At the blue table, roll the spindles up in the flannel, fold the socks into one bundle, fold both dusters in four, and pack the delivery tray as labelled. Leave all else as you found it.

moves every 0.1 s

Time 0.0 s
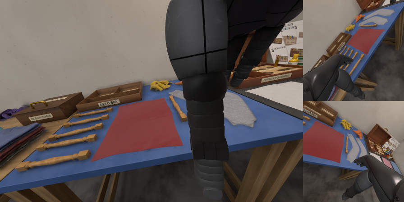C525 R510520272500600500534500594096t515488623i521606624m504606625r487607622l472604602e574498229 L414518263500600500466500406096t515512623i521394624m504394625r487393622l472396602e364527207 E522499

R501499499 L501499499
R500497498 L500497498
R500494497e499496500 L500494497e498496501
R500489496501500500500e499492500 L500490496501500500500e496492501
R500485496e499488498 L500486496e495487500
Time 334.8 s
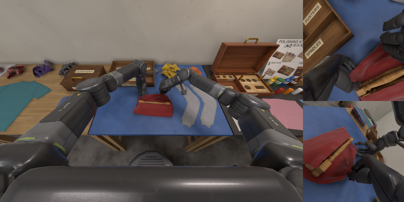C555 R523644368500597522400500501000t517544625i521557625m503550627r488547622l473548610e592586298 L485648364499577436499436423046t515484624i521423625m504423625r487422622l472421609e444577311 E500554

R500504502496500500500 L493492501504502499500
R501506504495500500500 L491489501505503499500
R501508505494500499500 L489488501506503499500
R501508506493500499500 L488487499507505499500
R501508505493500500500 L487487497509506499500e468493497
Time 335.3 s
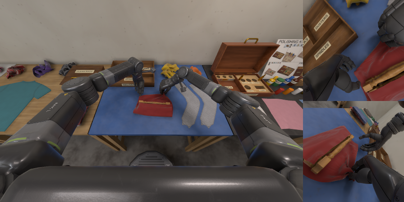C555 R524649370501599511400500501000t517544625i521557625m503550627r488547622l473548610e586586301 L480643365496584445493445417046t515484624i521423625m504423625r487422622l472421609e432576311 E500554

R501506504494500500500 L490490495509507498500
R501505502495500500500 L492493493508507497500
L496496495505505498500
R500500500
hold
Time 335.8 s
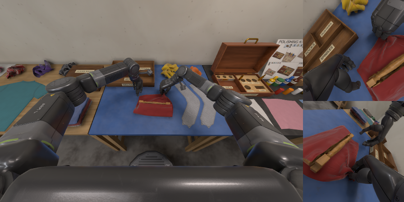C555 R524651371500600505400500501000t517544625i521557625m503550627r488547622l473548610e580586304 L477641364494589455484454412046t515484624i521423625m504423625r487422622l472421609e421574309 E500554

L501499499
hold
hold
R500498498
hold
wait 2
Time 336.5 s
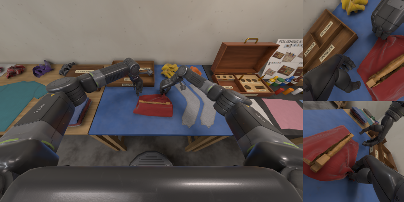C555 R524651371500600505400500501000t517544625i521557625m503550627r488547622l473548610e580586304 L477641364494589454484454413046t515484624i521423625m504423625r487422622l472421609e421574309 E500554

Rt500518493i500492497m501494496r500502500l499503500 L499498498502502499500
Rt499500499i500503500m500508499r499510501l496513501 L498498496503503499500
R500498498t498478500i500515500m500520499r499521501l498523501 L497498495504504499500
Rt498474500i500519500m500523500r500524500l499525500 L497497494505504498500
Ri500516500m501517499r501516499l502518499 L496496493506505498500
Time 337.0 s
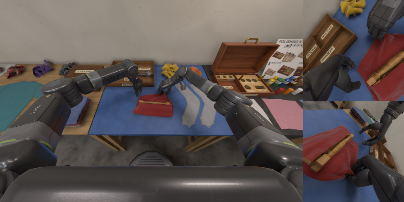C555 R524650371500600505400500501023t516530625i521569625m503566626r487566623l470569611e580586303 L476640363494591460479459411046t515484624i521423625m504423625r487422622l472421609e416575307 E500554

Rt499486499m501511499r501508499 L496496493507506497500
Rr500507499l502505499 L495496492507508497500
Rm500503500r500505500 L494496491508509497500
R501495499t500499500 L494496490510509496500
R502490498 L494496489511510496500
